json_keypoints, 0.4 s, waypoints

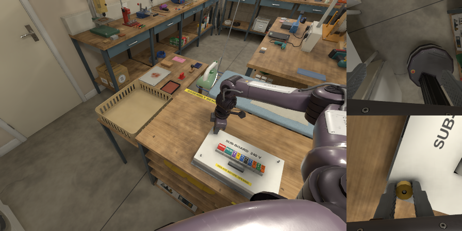R 484 -402 950, 0 0 -100, -87 49 0, 23. L 367 430 1221, 0 0 -100, 22 -98 0, 110. Base. Head -21 49. Camera 129 -28 1596, 61 -23 -75, -35 -94 0
{"right": {"points": [483.7, -401.9, 1069.9, 502.6, -412.7, 949.9, 464.9, -391.6, 949.9]}, "left": {"points": [367.6, 430.3, 1340.5, 381.5, 366.7, 1220.6, 353.2, 493.6, 1220.5]}, "base": [0.0, 0.0, 0.000], "head": [-0.359, 0.850]}

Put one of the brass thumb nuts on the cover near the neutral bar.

{"right": {"points": [482.9, -402.4, 1069.1, 484.0, -412.7, 949.1, 481.5, -392.4, 949.1]}, "left": {"points": [367.4, 430.4, 1340.6, 381.3, 366.8, 1220.7, 353.0, 493.6, 1220.5]}, "base": [-0.1, -0.1, 0.000]}
